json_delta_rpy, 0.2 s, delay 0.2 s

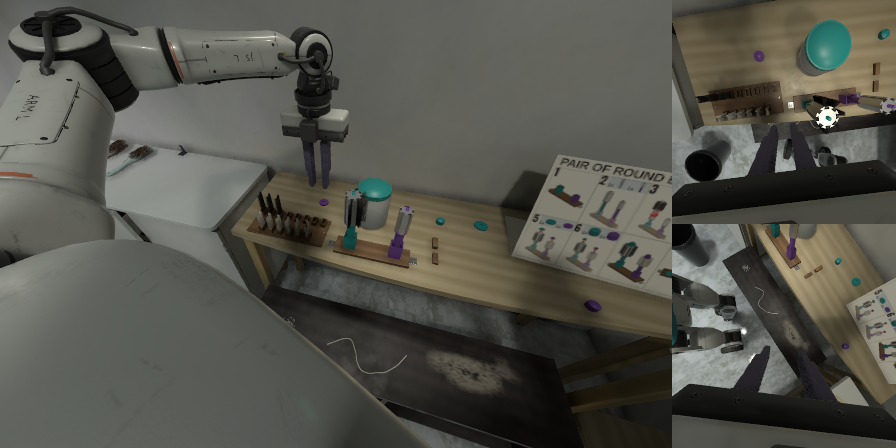R 443 -263 328, 9 28 -96, 95 -32 0, 51. L 481 372 241, 0 -1 -100, 38 -92 1, 22. Base. Head 38 46. Camera 134 50 576, 55 43 -72, 61 -79 0

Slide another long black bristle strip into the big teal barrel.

{"left": {"position": {"x": -1.6, "y": 46.7, "z": -23.4}}}
